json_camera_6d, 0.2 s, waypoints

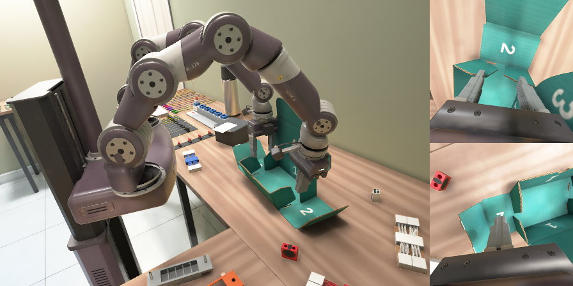R 236 120 760, 0 79 61, -32 -58 75, 0. L 174 30 1014, 7 91 41, 92 -22 33, 64. Base. Camera 1461, -13 -89 -44
{"right": {"position": [0.236, 0.120, 0.760], "rotation": [-0.946, 0.199, -0.256, -0.324, -0.576, 0.751], "gripper": 0.000}, "left": {"position": [0.174, 0.030, 1.014], "rotation": [-0.390, -0.349, 0.852, 0.918, -0.219, 0.331], "gripper": 0.064}, "base": [0.000, 0.000, 0.000]}

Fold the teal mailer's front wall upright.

{"right": {"position": [0.264, 0.142, 0.724], "rotation": [-0.941, 0.273, -0.199, -0.331, -0.633, 0.700], "gripper": 0.000}, "left": {"position": [0.180, 0.043, 1.023], "rotation": [-0.399, -0.350, 0.848, 0.907, -0.288, 0.308], "gripper": 0.060}, "base": [0.000, 0.000, 0.000]}
